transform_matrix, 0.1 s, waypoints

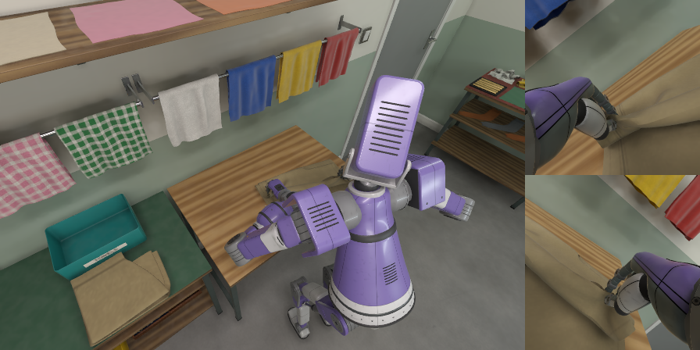R 391 -249 65, 40 4 -92, 91 10 40, 0, tips 18 45 122, 24 60 126, 3 56 125, -13 51 122. L 447 110 48, 40 4 -92, -91 -10 -40, 0, tips 12 -48 121, 21 -59 126, 2 -59 126, -13 -51 122. Base. Camera -235 481 1052, 60 -27 -75, -39 -92 2
right matrix: -0.108 0.912 0.397 0.391 0.994 0.100 0.043 -0.249 0.000 0.399 -0.917 0.065; gripper: 0.000; thumb: 0.018 0.045 0.122; index: 0.024 0.060 0.126; middle: 0.003 0.056 0.125; ring: -0.013 0.051 0.122
left matrix: 0.107 -0.912 0.397 0.447 -0.994 -0.098 0.045 0.110 -0.002 -0.399 -0.917 0.048; gripper: 0.000; thumb: 0.012 -0.048 0.121; index: 0.021 -0.059 0.126; middle: 0.002 -0.059 0.126; ring: -0.013 -0.051 0.122
base: 0.000 0.000 0.000

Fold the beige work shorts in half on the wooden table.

right matrix: -0.103 0.908 0.406 0.403 0.995 0.093 0.043 -0.248 0.001 0.408 -0.913 0.076; thumb: 0.021 0.075 0.104; index: 0.019 0.035 0.115; middle: 0.004 0.045 0.119; ring: -0.013 0.053 0.122
left matrix: 0.108 -0.908 0.404 0.451 -0.994 -0.098 0.045 0.110 -0.002 -0.407 -0.913 0.053; thumb: 0.020 -0.075 0.104; index: 0.019 -0.035 0.115; middle: 0.004 -0.045 0.119; ring: -0.013 -0.052 0.122
base: 0.000 0.000 -0.001
